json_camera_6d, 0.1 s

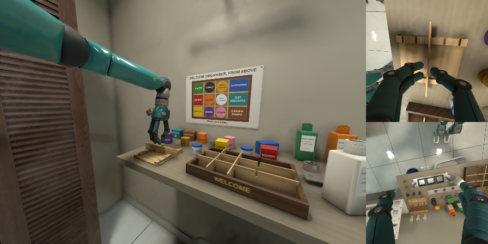R 470 -205 -36, 0 99 15, -76 -10 64, 126, tips 0 -75 146, 12 74 147, -12 74 147. L -101 79 532, -6 100 6, 53 -2 84, 13, tips 0 16 146, 12 -15 146, -12 -14 146. Base. Head 40 8. Camera 219, 0 -99 -14
{"right": {"position": [0.470, -0.205, -0.036], "rotation": [-0.646, 0.111, -0.756, -0.764, -0.096, 0.638], "gripper": 0.126, "thumb": [0.000, -0.075, 0.146], "index": [0.012, 0.074, 0.147], "middle": [-0.012, 0.074, 0.147]}, "left": {"position": [-0.101, 0.079, 0.532], "rotation": [-0.843, -0.086, 0.532, 0.535, -0.017, 0.845], "gripper": 0.013, "thumb": [0.000, 0.016, 0.146], "index": [0.012, -0.015, 0.146], "middle": [-0.012, -0.014, 0.146]}, "base": [0.000, 0.000, 0.000], "head": [0.700, 0.141]}

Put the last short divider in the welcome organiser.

{"right": {"position": [0.470, -0.205, -0.036], "rotation": [-0.646, 0.111, -0.756, -0.764, -0.096, 0.639], "gripper": 0.126, "thumb": [0.000, -0.075, 0.146], "index": [0.012, 0.074, 0.147], "middle": [-0.012, 0.074, 0.147]}, "left": {"position": [-0.101, 0.094, 0.534], "rotation": [-0.842, -0.085, 0.532, 0.535, -0.018, 0.845], "gripper": 0.013, "thumb": [0.000, 0.015, 0.146], "index": [0.012, -0.014, 0.146], "middle": [-0.012, -0.014, 0.146]}, "base": [0.000, 0.000, 0.000], "head": [0.699, 0.141]}
